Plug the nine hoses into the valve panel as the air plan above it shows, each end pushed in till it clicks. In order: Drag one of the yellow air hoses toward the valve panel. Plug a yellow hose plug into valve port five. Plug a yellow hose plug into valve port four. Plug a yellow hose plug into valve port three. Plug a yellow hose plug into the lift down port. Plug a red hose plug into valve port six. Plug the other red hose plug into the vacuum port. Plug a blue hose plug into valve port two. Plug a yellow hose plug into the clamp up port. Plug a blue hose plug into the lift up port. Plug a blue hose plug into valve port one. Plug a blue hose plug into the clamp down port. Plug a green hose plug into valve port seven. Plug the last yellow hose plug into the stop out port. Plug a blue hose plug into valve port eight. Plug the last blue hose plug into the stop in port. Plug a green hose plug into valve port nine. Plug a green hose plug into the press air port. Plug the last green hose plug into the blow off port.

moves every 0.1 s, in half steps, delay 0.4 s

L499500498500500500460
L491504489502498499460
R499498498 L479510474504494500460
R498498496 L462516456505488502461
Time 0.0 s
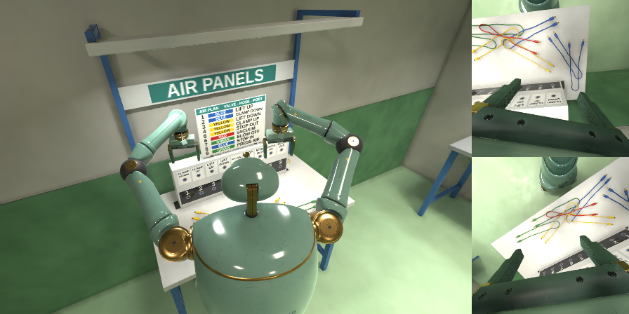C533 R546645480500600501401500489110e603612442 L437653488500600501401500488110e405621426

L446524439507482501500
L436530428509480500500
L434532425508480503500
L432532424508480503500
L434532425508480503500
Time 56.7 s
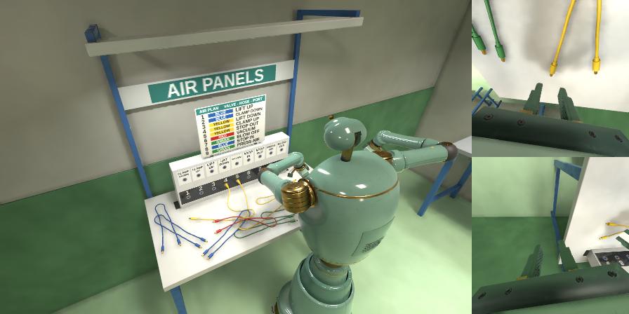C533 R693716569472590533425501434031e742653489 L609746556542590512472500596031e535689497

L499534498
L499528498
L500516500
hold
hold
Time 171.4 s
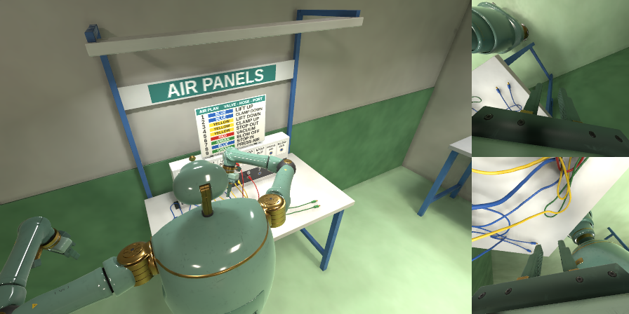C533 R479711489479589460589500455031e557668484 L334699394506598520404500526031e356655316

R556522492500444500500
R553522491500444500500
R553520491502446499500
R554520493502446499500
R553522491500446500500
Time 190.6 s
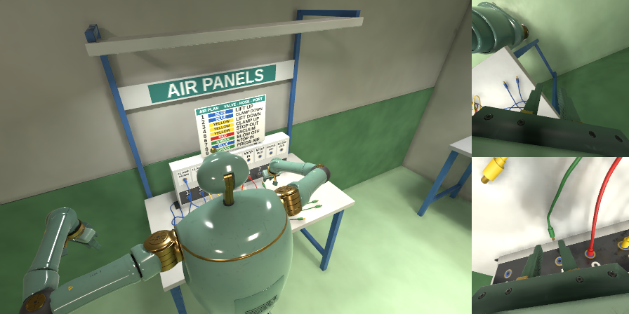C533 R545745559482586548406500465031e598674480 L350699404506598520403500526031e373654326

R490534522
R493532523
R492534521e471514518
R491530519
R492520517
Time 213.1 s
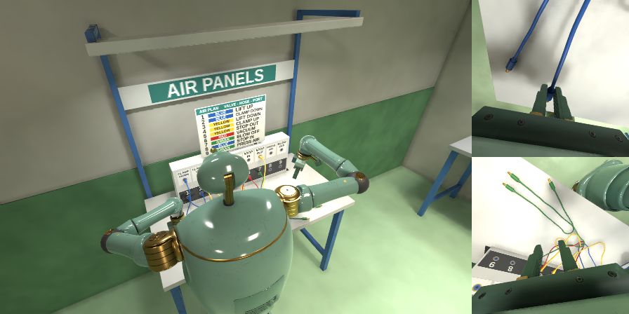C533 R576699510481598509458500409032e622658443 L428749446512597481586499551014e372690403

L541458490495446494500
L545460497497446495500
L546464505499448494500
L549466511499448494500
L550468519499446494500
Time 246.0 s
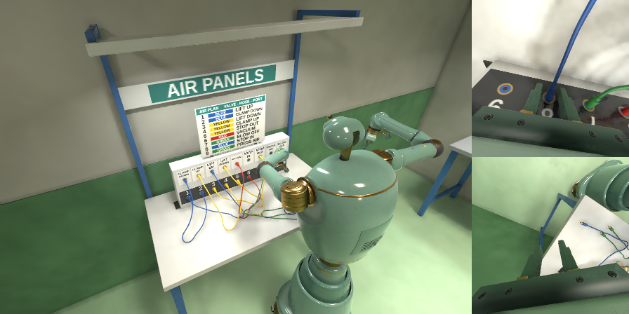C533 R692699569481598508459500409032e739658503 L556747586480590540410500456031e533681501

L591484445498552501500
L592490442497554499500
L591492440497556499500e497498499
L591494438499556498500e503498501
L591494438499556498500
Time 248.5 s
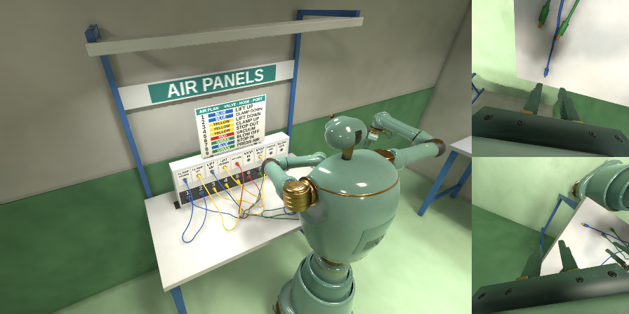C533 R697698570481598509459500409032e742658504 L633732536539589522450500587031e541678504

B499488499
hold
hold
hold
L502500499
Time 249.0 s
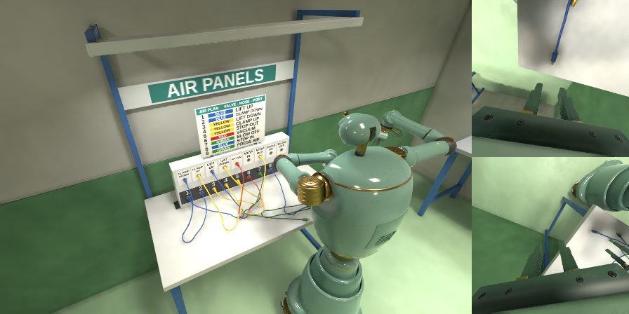C533 R713699575481598509458500409032e757658508 L649732541538590522451500587031e556678510

hold
hold
L499504498
L499526498
L499548498
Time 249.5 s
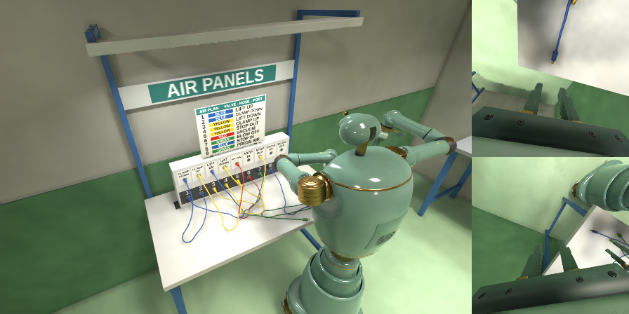C533 R713699575481598509458500409032e758658509 L649732541539590522451500587031e557678511

L499552498
L499546498
L501524497
L499506498
L499500498
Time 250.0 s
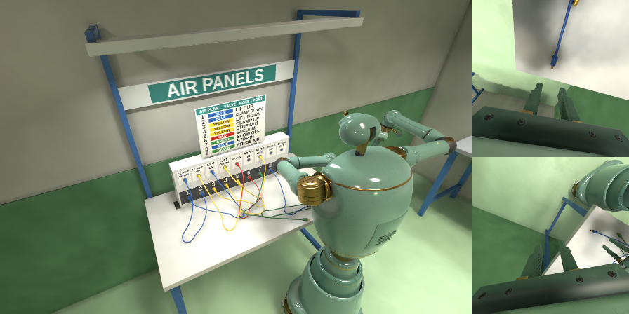C533 R712699575481598509458500409032e758658508 L649739541539590522451500587031e557682510

hold
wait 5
L500522500498502501500
L500548500
L500554500
L499552498
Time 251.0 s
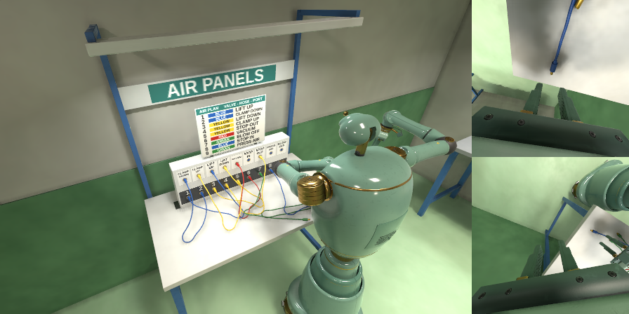C533 R712699575481598509458500409032e758658508 L648744541539590522451500587031e558686508

L499546498
L500540500
L500534500
L499528498
L499516498
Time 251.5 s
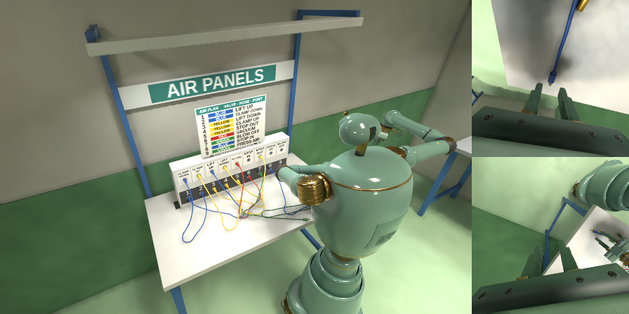C533 R712699575481598509458500409032e758658508 L649755541538590521452501587031e560693506

hold
hold
L500502500501500502468
hold
hold
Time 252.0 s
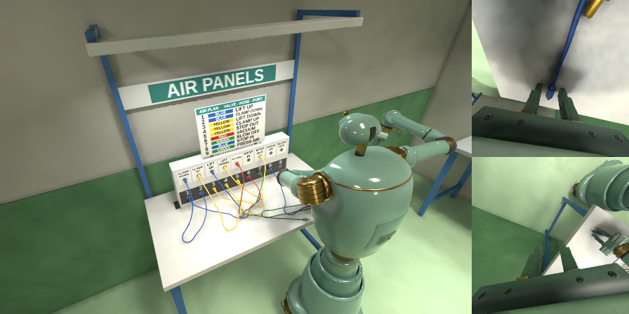C533 R712699575481598509458500409032e758658509 L649764541538590521452500587031e561697504

hold
L500496500
L496472502498498501500
L492442506500496500500
L470426521500488500500
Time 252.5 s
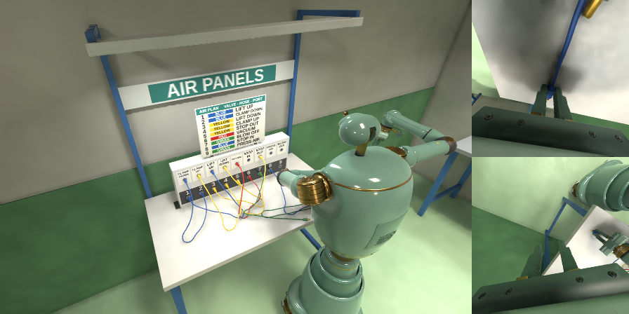C533 R712699575481598509458500409032e758658509 L648764541538590522452499587014e561697504

L449424537500478500500
L439424545500474500500
L436428547500474500500
L433430546500472500500
L431432545500470500500
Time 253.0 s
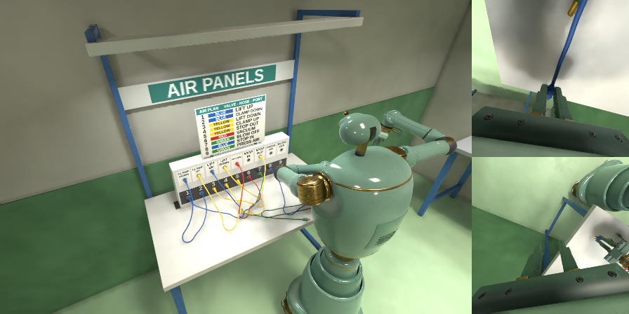C533 R712699575481598509458500409032e758658508 L644751544536590524445500584014e557691506

L428434540500470500500
L425434532500472500500
L417438525498472501500
L413442516498470501500
L409446507501470502500
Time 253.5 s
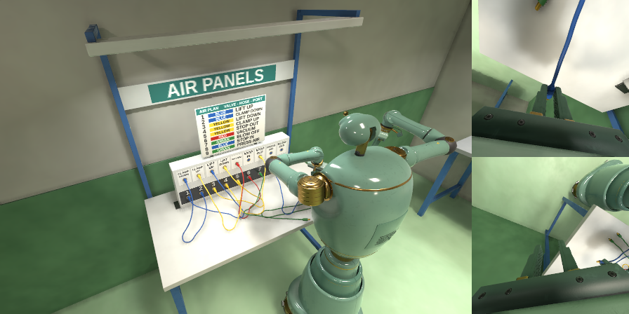C533 R712699575481598509458500409032e758658508 L625731557529590533425500566013e545678507

L407450499501472502500
L404452493500472500500
L404454492498470501500
L403460485498470501500
L400468478498470501500
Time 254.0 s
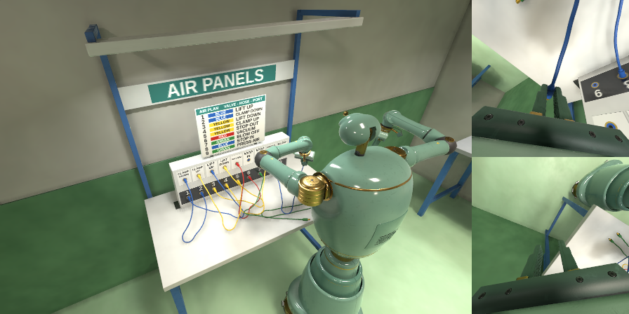C533 R712699575481598509458500409032e758658508 L601715562519590540409500543013e531665502

L400478469498470501500
L402486459500470500500
L406498449500470500500
L409506445499470503500
L406512449498470501500
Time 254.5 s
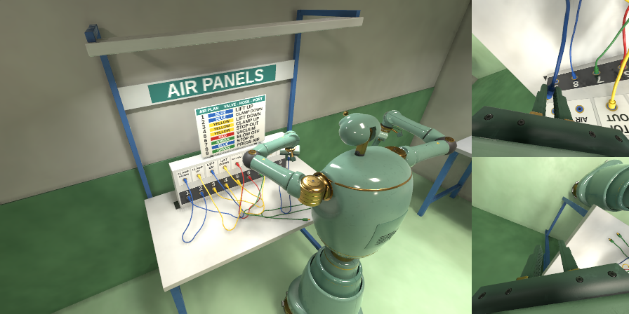C533 R712699575481598509458500409032e758658508 L577705559508590543402500518013e516655489

L404514458498468501500
L401514486498466501500
L402510517498466501500
L413504545498470501500
L425500561501474502500
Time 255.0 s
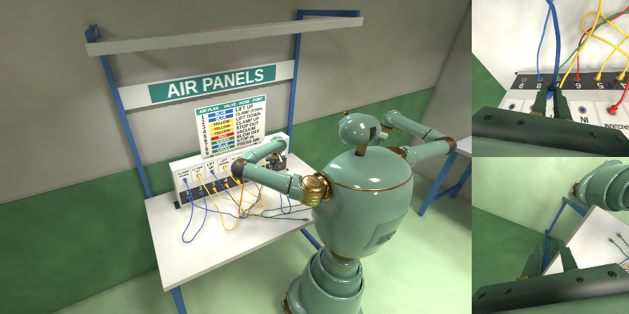C533 R712699575481598509458500409032e758658508 L550704547496590544401501489013e502654469

L444500561501484502500
L465498549501492502500
L485498529
hold
hold
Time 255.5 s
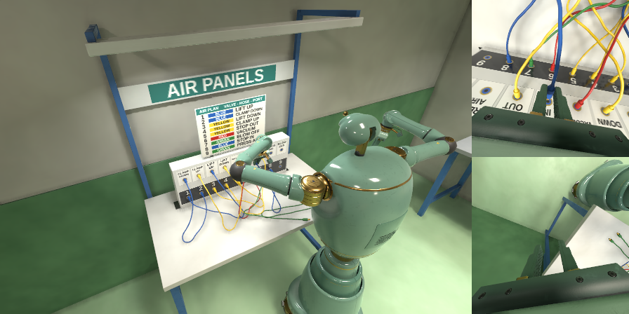C533 R712699575481598509458500409032e758658508 L523706555483590539409500459013e501655466

hold
L500500500
hold
hold
L498506501
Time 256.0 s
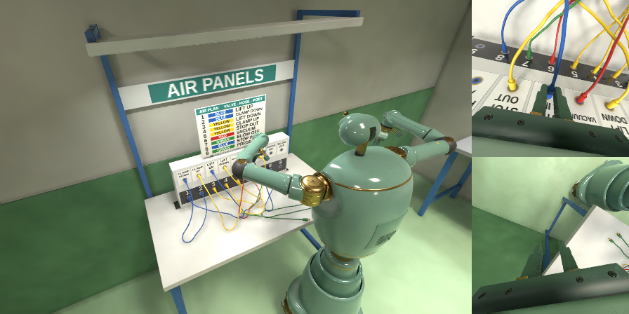C533 R712699575481598509458500409032e758658509 L520706560481590539410500457013e503656471

L496518506503500501500
L495526509
L496524511503500501500
L496516511
L495506509
L495500509
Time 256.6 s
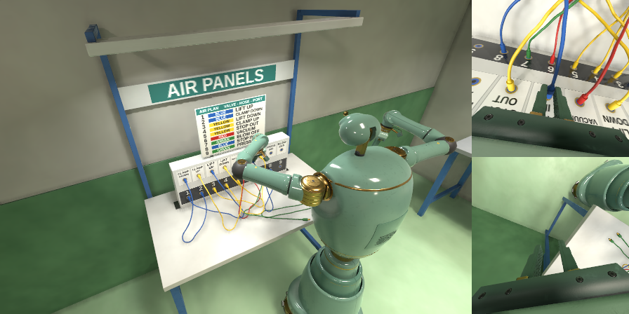C533 R712699575481598509458500409032e758658508 L520707561481590540410500457013e503657471

L495498509
L494498511
L495500513
L493498514
L491498515
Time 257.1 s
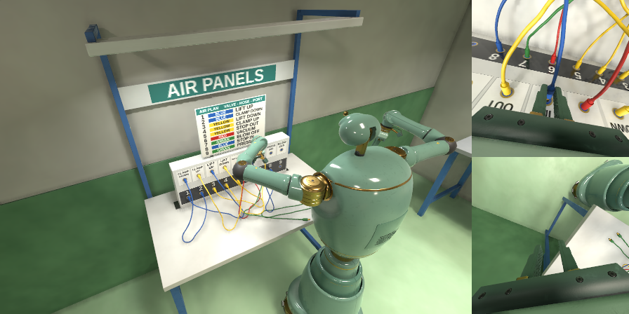C533 R712699575481598509458500409032e758658508 L518712564481589541410500457013e504660473

L492498517
L490498520
hold
L492498512
hold
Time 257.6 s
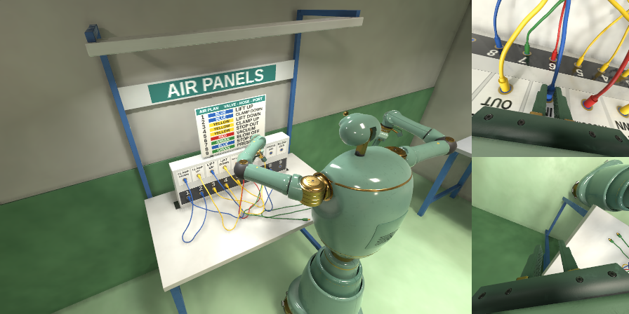C533 R712698575481598509458500409032e758658509 L517712567481590540410500457013e505660475

hold
L497500503e497492493
L501500497
L502500495
hold
L503498497
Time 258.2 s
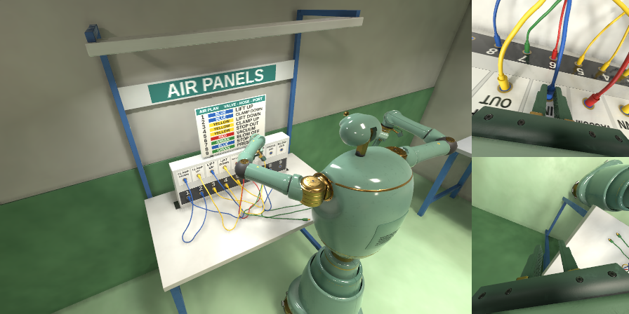C533 R713698575481598509458500409032e758658508 L516712568481590540410500457013e506660477

hold
L503498497500500500518
hold
hold
hold
L501496497
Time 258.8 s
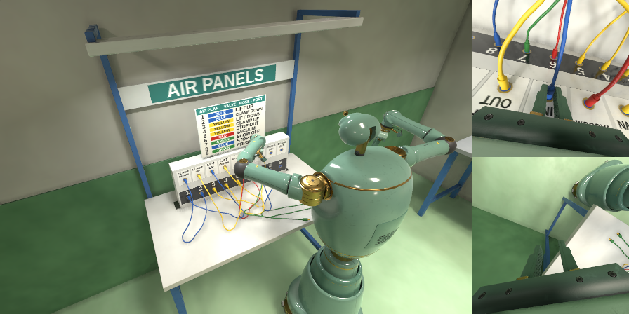C533 R712699575481598509458500409032e758658508 L516712568480589541410500457013e505659476

L507472486
L514448469500502500500
L527450444500512500500
L538464421500524500500
L543478407497534499500
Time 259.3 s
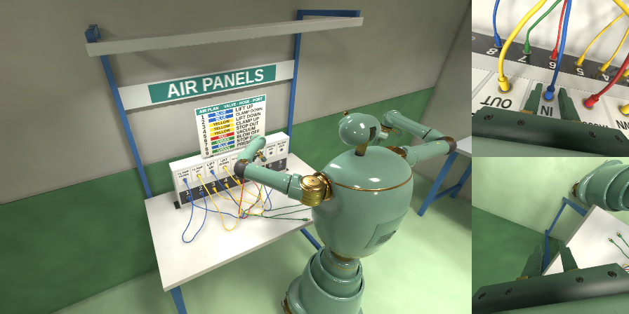C533 R712699575481598509458500409032e758658508 L517712567480589541410500457031e505659475

L549488405497538499500
L560496411497540499500
L571502421497544499500
L588510446497546499500
L599518472497544499500
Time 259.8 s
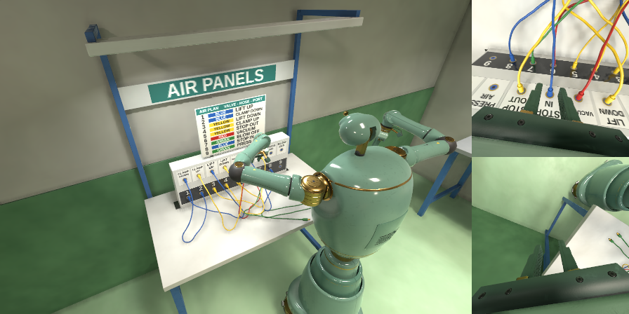C533 R712699575481598509458500409032e758658508 L525701550487589544404500472031e499654461

L608522494499542498500
L607524508499540498500
L607524512499540498500
L605524513500540500500e529508577
L605522513500538500500
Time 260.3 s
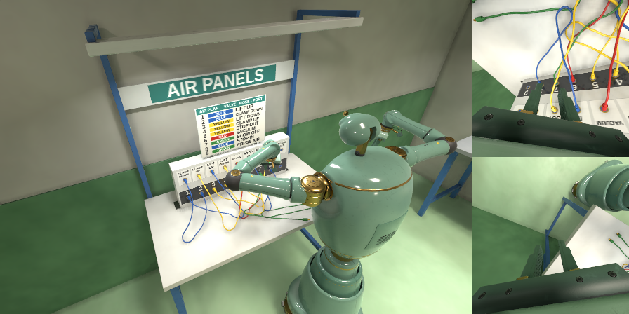C533 R712698575481598509458500409032e758658508 L546702533505589545401499513031e496656453

L605522513499538498500
L605522513499540498500
L603526512500540500500
L599536505500540500500
L592550495502542499500
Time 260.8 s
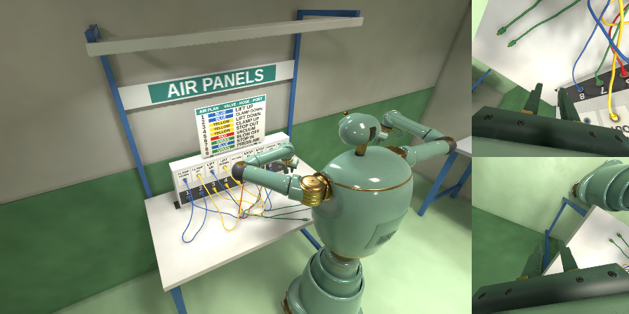C533 R712699575481598509458500409032e758658509 L573708536520589540411499545031e504659473

L573566482501544497500
L556580468499542498500
L539586460500538500500
L529584458500536500500
L521570464500528500500
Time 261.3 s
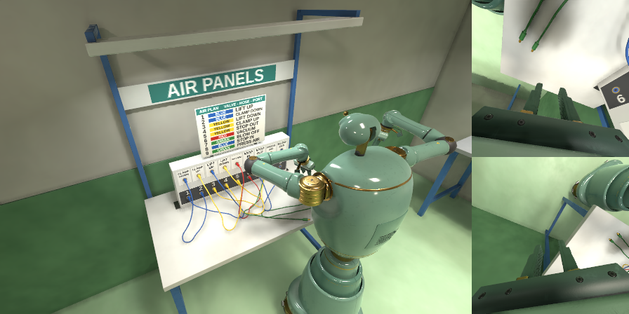C533 R712699575481598509458500409032e758658509 L604719538534590528437500578031e519667492

L514550474502520499500
L507526486501512497500
L502508495
hold
hold
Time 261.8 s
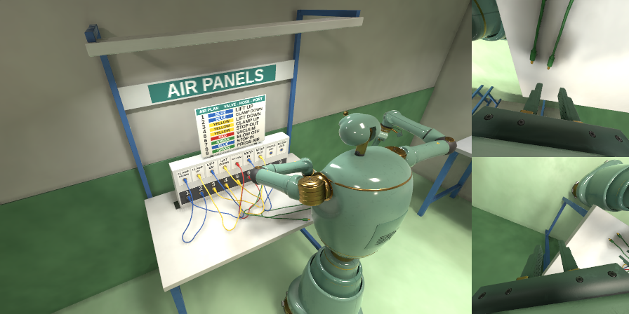C533 R712699575481598509458500409032e758658509 L615741528541590514468500595031e525684493

L498522501499498503500
L496548502
L498554501500498500500
L498550501
L497546499
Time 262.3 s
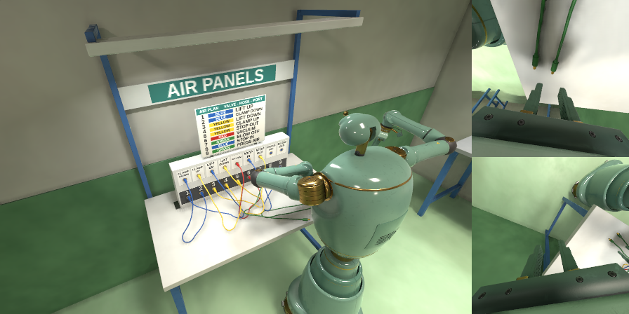C533 R712699575481598509458500409032e758658508 L616744526543590512473500596031e525687492

L499540498
L500534500
L500528500501498502500
L499516498
L500504500
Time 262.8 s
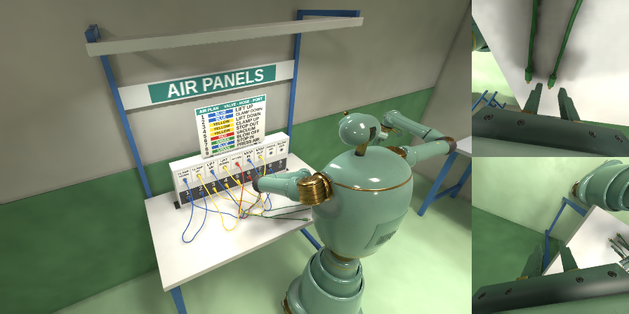C533 R712699575481598509458500409032e758658508 L615758526542590512472500596031e527695489

hold
hold
L500502500500500500469
hold
hold
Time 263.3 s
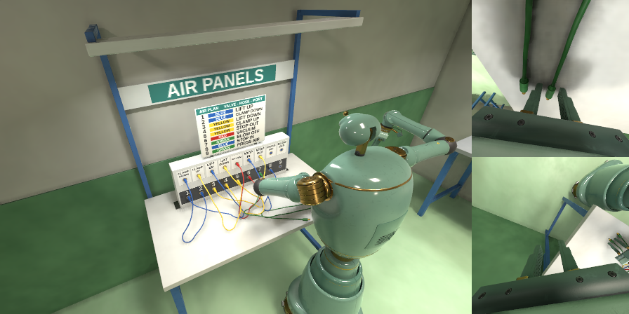C533 R712699575481598509458500409032e758658508 L615764526541590512472500596031e529698488

hold
L500484496
L500454496499496498500
L498426501500484500500
L496410500500466500500
L488414508500452500500
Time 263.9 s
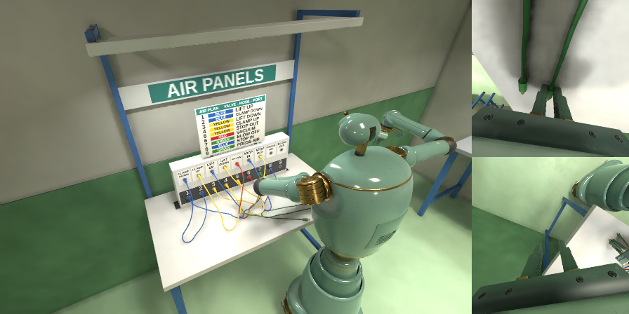C533 R712699575481598509458500409032e758658509 L615764527541590513472499596013e529698488

L480434523500446500500
L473456541500446500500
L465472558500446500500
L457482570501444502500
L456492576501444502500
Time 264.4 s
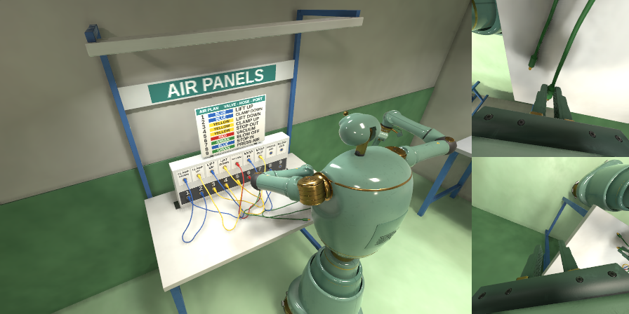C533 R712699575481598509458500409032e758658508 L614745527538590522449500586013e524689490

L453494579503444501500
L451494580503446501500
L453494579502446499500
L453496579502444499500
L453498579503446501500
